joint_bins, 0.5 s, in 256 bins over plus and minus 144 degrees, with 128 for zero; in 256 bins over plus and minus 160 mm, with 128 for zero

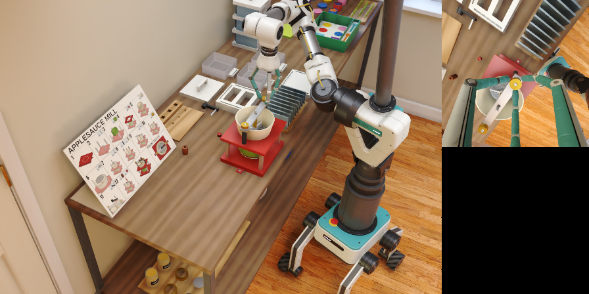R joints 71 129 -26 128 -50 103 84, 246 -384 1000, 0 1 -100, -36 93 1, 32, tips 0 -22 199, 20 12 200, -19 11 200. Torso joints 155. Base. Camera 1375 553 2119, -50 -53 -69, -73 69 0

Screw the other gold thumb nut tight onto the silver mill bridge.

128 128 128 128 128 128 71 48 128 128 128 128 128 127 128 128 128 128 128 128 128
